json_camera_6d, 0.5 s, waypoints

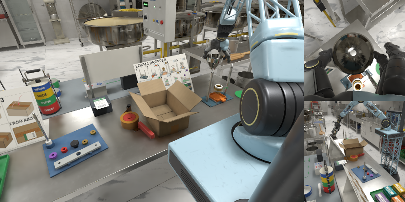R 463 -320 1217, 13 44 89, 98 10 -20, 111, tips 0 -71 176, 30 95 176, 0 63 178, -30 94 176. Camera 1470, -3 -83 -56
{"arm": {"position": [0.463, -0.320, 1.217], "rotation": [0.177, -0.891, 0.418, 0.975, 0.102, -0.196], "gripper": 0.111, "thumb": [0.000, -0.071, 0.176], "index": [0.030, 0.095, 0.176], "middle": [0.000, 0.063, 0.178], "ring": [-0.030, 0.094, 0.176]}}

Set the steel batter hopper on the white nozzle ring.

{"arm": {"position": [0.453, -0.328, 1.076], "rotation": [0.322, -0.867, 0.381, 0.921, 0.194, -0.338], "gripper": 0.096, "thumb": [0.000, -0.048, 0.177], "index": [0.030, 0.094, 0.176], "middle": [0.000, 0.030, 0.175], "ring": [-0.030, 0.094, 0.176]}}
